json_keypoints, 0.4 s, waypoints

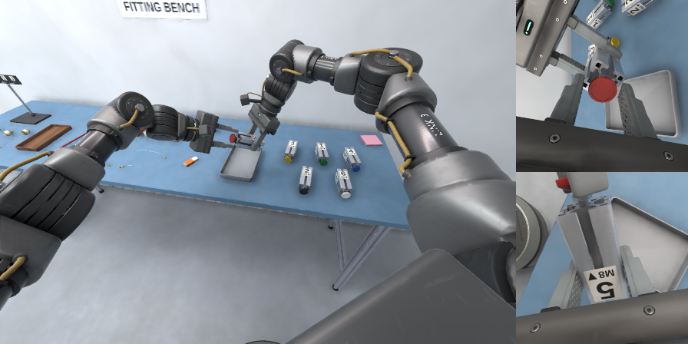R 660 -268 980, 8 44 -89, 100 2 10, 40. L 656 -200 1023, 6 -86 -50, -27 47 -84, 40. Camera 125 -36 1398, 65 -31 -69, -43 -90 0
{"right": {"points": [650.8, -321.4, 1086.8, 630.5, -268.7, 976.8, 690.1, -267.8, 982.5]}, "left": {"points": [648.5, -96.0, 1083.4, 647.9, -185.6, 998.2, 663.8, -213.7, 1048.5]}}

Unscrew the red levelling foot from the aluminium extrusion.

{"right": {"points": [650.6, -321.4, 1087.4, 650.0, -268.3, 979.4, 670.2, -268.0, 981.3]}, "left": {"points": [648.1, -95.6, 1083.0, 675.8, -187.5, 1005.0, 634.9, -211.4, 1041.5]}}
